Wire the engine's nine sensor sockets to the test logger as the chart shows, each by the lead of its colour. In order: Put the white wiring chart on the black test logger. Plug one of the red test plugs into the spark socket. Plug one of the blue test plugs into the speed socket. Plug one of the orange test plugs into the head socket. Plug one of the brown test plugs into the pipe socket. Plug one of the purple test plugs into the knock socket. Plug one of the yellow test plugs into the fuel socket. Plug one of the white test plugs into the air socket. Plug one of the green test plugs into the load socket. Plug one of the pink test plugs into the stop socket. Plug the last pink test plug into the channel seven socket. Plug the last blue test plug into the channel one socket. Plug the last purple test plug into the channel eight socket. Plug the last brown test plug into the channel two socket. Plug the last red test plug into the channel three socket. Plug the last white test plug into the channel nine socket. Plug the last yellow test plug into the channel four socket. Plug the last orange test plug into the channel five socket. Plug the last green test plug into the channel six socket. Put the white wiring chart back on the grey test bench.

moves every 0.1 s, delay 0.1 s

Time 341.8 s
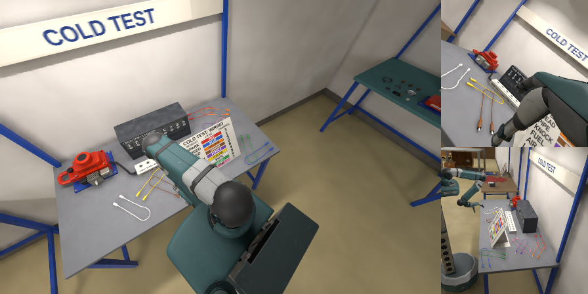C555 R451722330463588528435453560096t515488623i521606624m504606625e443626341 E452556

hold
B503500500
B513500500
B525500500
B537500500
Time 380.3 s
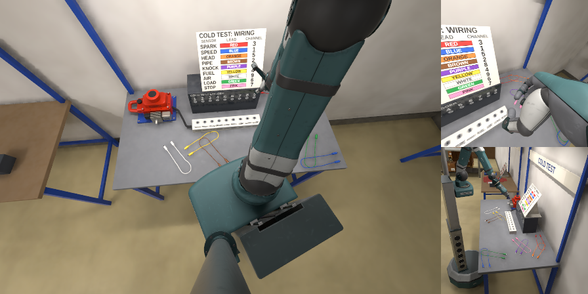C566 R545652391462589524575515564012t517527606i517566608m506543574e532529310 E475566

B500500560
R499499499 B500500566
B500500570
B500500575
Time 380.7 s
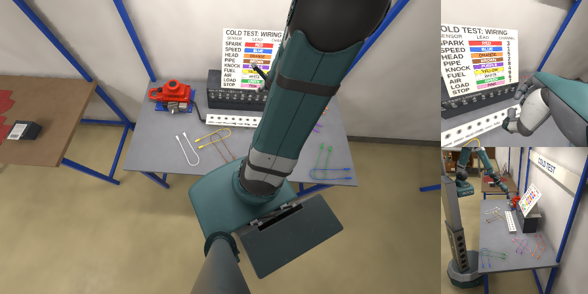C566 R545652391462589524575515564012t517527606i517566608m506543574e533529310 E475566

B500500578
B500500581
B500500583
B500500584
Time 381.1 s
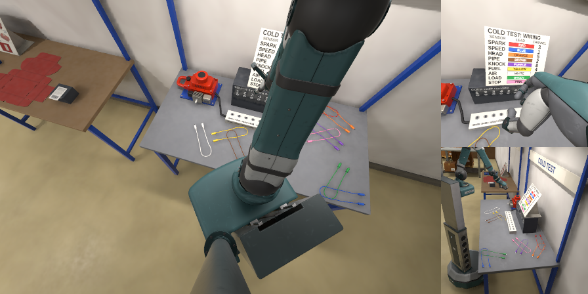C566 R545652391462589524575515564012t517527606i517566608m506543574e533529310 E475566

B500500584
B500500583
B500500581
B500500578
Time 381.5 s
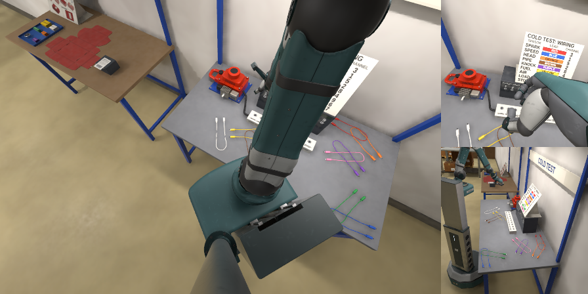C566 R545652391462589524575515564012t517527606i517566608m506543574e533529310 E475566

B500500575
B500500572
B500500567
B500500560
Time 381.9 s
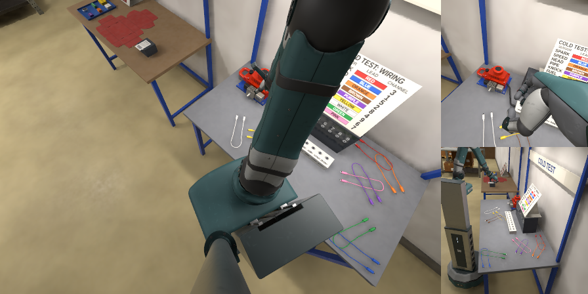C566 R545652391462589524575515564012t517527606i517566608m506543574e533529310 E475566

B500500553
B500500547
R500500500 B500500540
B500500532
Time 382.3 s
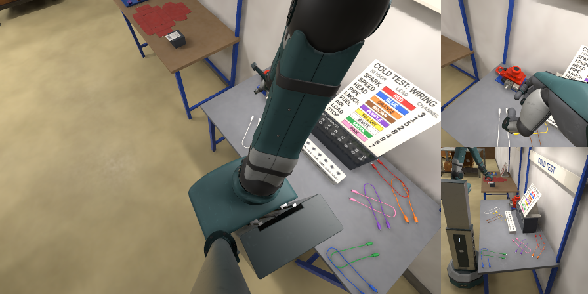C566 R545652391462589524575515564012t517527606i517566608m506543574e533529310 E475566

R501500500 B500500524
B500500516
hold
B496500501
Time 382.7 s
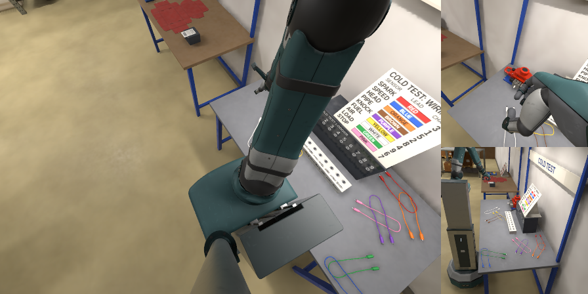C566 R545652391462589524575515564012t517527606i517566608m506543574e533529310 E475566

R500500500 B488500500
B477500500
B467500499
B458500499
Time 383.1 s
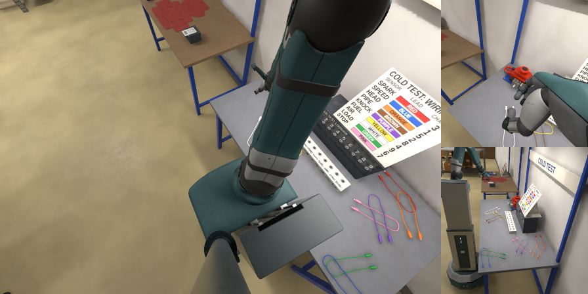C566 R546652391462589524575515564012t517527606i517566608m506543574e534529308 E475566

B450500499
B443500500
B438500500
B433500500
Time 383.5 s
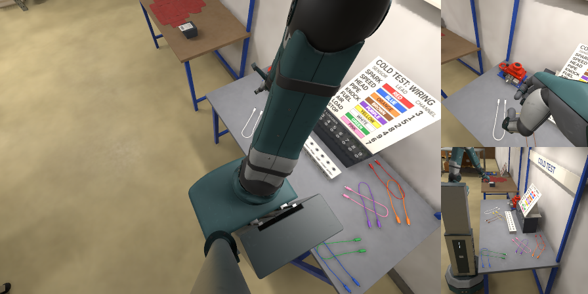C566 R546652391462589524575515564012t517527606i517566608m506543574e534529309 E475566

B432500499
B431500499
B433500500
B436500500
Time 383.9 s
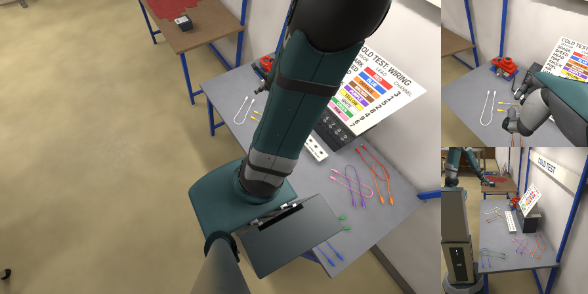C566 R545652391462589524575515564012t517527606i517566608m506543574e533529310 E475566

B440500500
B446500500
B453500500
B461500500
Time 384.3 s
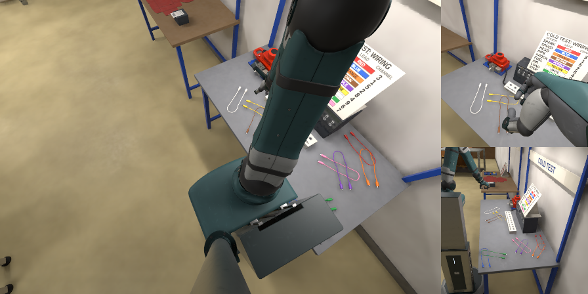C566 R545651391462589524575515564012t517527606i517566608m506543574e533529310 E475566

B471500500
B481500500
B492500499
B499500495
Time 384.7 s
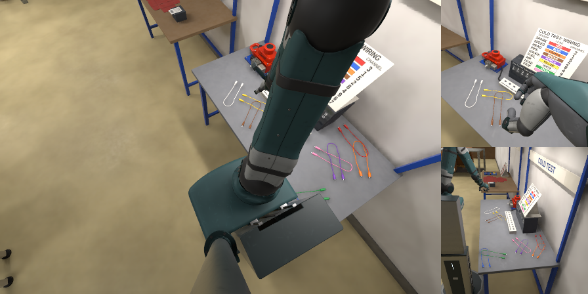C566 R545651391462589525575515564012t517527606i517566608m506543574e533529310 E475566

B501500485
B500500473
R502500499 B500500462
B500500451
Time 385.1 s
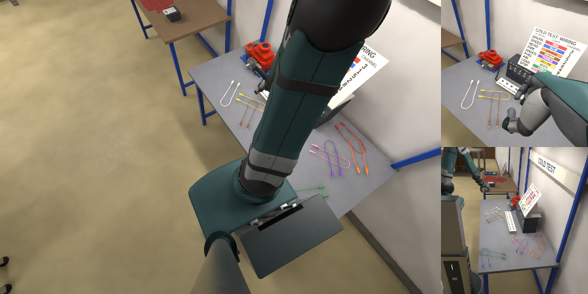C566 R546652391462589524575515564012t517527606i517566608m506543574e534529309 E475566

B500500442
R500500501 B500500435
B500500429
B500500424
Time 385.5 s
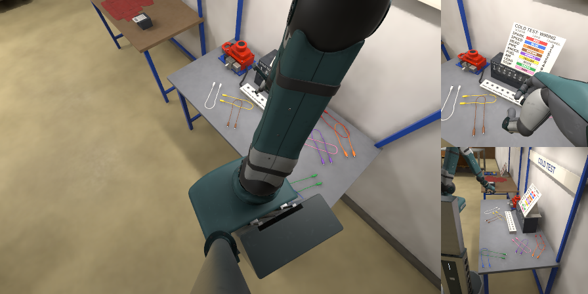C566 R546652391462589524575515564012t517527606i517566608m506543574e534529310 E475566

B500500421
B500500421
B500500422
B500500424
